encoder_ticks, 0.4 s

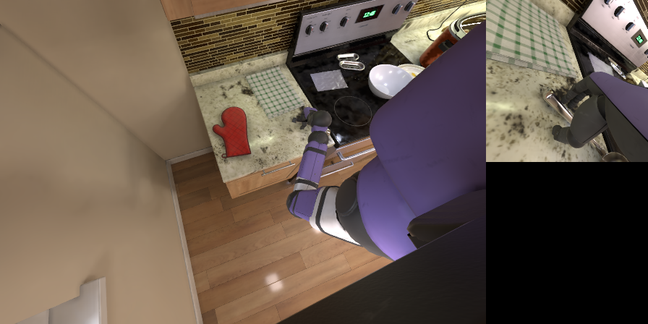R joints 131 3 104 -10 -66 4, -299 -407 933, -4 -5 -100, -57 -82 7, 39, tips 15 18 123, 24 73 123, 6 73 123, -9 32 78, -19 32 70. Torso joints 479. Base. Camera 179 -52 1657, -13 -34 -93, -93 37 0
3541,2077,3231,1931,1302,2098,39,15,18,123,24,73,123,6,73,123,-9,32,78,-19,32,70,479,0,0,2048

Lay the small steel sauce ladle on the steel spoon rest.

3539,2077,3235,1942,1298,2094,34,15,24,122,24,71,123,6,71,123,-9,32,78,-18,33,70,479,0,0,2048
